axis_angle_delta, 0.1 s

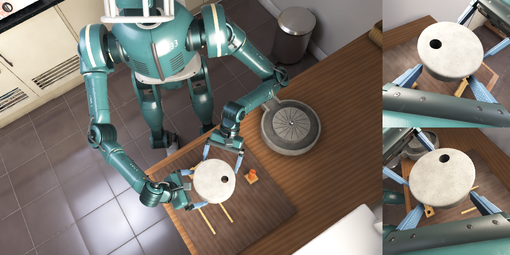R 548 70 166, -18 64 -75, 96 26 -1, 110. L 473 164 164, 62 -33 -71, -47 -88 0, 110. Base. Camera 810 137 1274, -41 -5 -91, 11 99 -11

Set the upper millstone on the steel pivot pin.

right position: -1.2 1.7 1.0; rotation: 0.81 -0.05 0.58 3.6
left position: 0.2 -1.3 1.1; rotation: -0.42 -0.62 -0.67 4.3; gripper: 11.0
base: 0.0 0.0 0.4
